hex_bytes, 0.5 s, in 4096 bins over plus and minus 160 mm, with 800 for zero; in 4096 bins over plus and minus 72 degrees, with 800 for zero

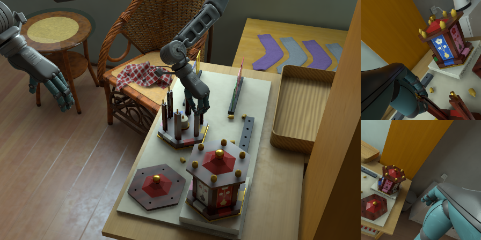R -330 678 820, 0 100 -1, 90 0 -43, 96, tips 15 -12 123, 21 106 124, 4 106 125, -13 107 122. L 53 998 1119, 8 99 -6, -74 10 66, 6, tips 15 -36 124, 24 -56 126, 6 -57 125, -10 -43 56. Base. Camera 1165, 0 68 73, 100 1 0

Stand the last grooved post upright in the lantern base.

8008008008008008000008008008008008008008008008008008008007FE7FE802800800800D387EE89E82281176F81A80578381B80080780D800800800
